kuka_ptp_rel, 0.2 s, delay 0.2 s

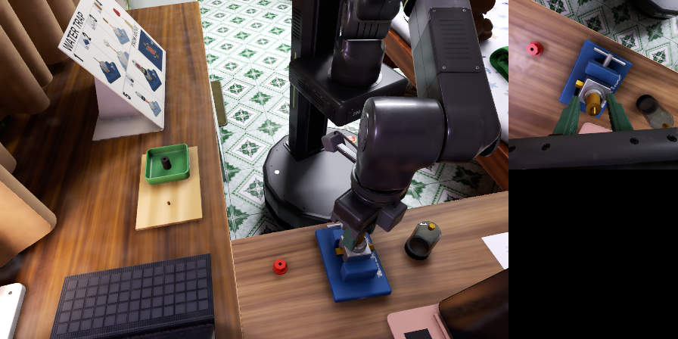R joints 33 51 57 0 72 -45, 552 -403 854, 0 0 -100, -20 98 0, 36. Torso joints 347. Camera 730 -655 1335, -61 26 -75, 45 89 -6

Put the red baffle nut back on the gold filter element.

PTP_REL {A1 1.37, A2 -0.77, A3 -3.03, A4 0.03, A5 3.98, A6 -0.36}
GRIP(45.2)
